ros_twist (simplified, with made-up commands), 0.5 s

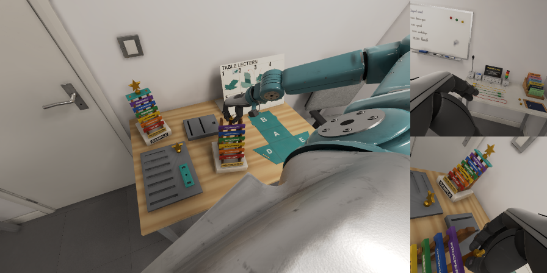R 364 -439 1022, 0 0 -100, 99 11 0, 9, tips 15 36 123, 21 59 125, 4 59 125. L 382 484 1345, 75 14 -64, 15 -99 -4, 96, tips 15 12 123, 21 -106 124, 4 -106 125. Base. Head -42 51. Camera 91 -51 1479, 47 -42 -78, -67 -75 0

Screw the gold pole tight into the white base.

right_twist: {linear: {x: 0.005, y: -0.001, z: 0.000}, angular: {x: 0.00, y: 0.01, z: -1.69}}
right_gripper: {position: 0.000}
right_thumb: {thumb_x: 0.001, thumb_y: 0.010, thumb_z: -0.002}
right_index: {index_x: 0.001, index_y: -0.004, index_z: -0.002}
right_middle: {middle_x: 0.001, middle_y: -0.003, middle_z: 0.000}
left_twist: {linear: {x: 0.000, y: 0.000, z: 0.000}, angular: {x: 0.00, y: 0.00, z: 0.00}}
left_gripper: {position: 0.096}
left_thumb: {thumb_x: 0.000, thumb_y: 0.000, thumb_z: 0.000}
left_index: {index_x: 0.000, index_y: 0.000, index_z: 0.000}
left_middle: {middle_x: 0.000, middle_y: 0.000, middle_z: 0.000}
cmd_vel: {linear: {x: 0.000, y: 0.000}, angular: {z: 0.000}}
head: {pan: 0.00, tilt: 0.00}
